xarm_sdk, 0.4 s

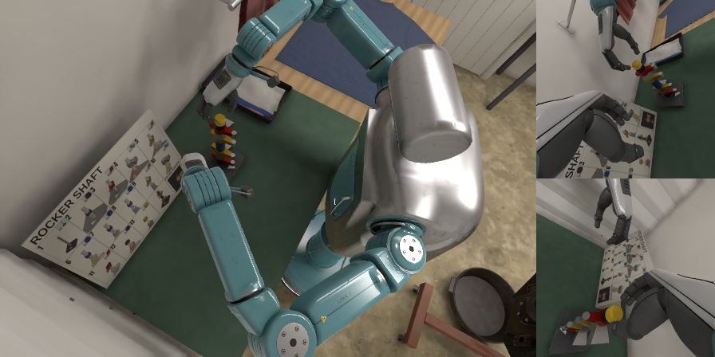R 521 -51 289, 0 -4 -100, 73 69 -3, 42, tips 15 18 125, 21 75 125, 4 76 126. L 526 164 288, 12 7 -99, -52 86 0, 49, tips 15 -14 125, 21 -79 126, 5 -79 125. Base. Camera 371 461 1012, -1 -44 -90, -97 -20 11
right.set_servo_cartesian([520.6, -51.4, 288.8, -178.4, 1.3, 133.3])
right.set_gripper_position(375)
right.move_thumb(15.0, 17.9, 124.6)
right.move_index(20.9, 74.8, 125.1)
right.move_middle(4.2, 75.7, 125.8)
left.set_servo_cartesian([525.6, 163.7, 287.8, -179.8, 7.9, -148.9])
left.set_gripper_position(437)
left.move_thumb(15.0, -14.4, 124.8)
left.move_index(20.9, -78.5, 125.7)
left.move_middle(4.5, -79.1, 125.4)
base.move(0.0, 0.0, 0.0)

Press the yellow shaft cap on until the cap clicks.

right.set_servo_cartesian([521.7, -51.2, 272.4, -180.0, 3.2, 133.3])
right.set_gripper_position(378)
right.move_thumb(15.3, 18.0, 124.7)
right.move_index(20.8, 74.9, 125.1)
left.set_servo_cartesian([525.6, 163.7, 287.7, -179.8, 7.9, -148.9])
left.set_gripper_position(442)
left.move_thumb(14.8, -14.5, 124.8)
left.move_index(20.8, -78.7, 125.7)
left.move_middle(4.6, -78.6, 125.4)
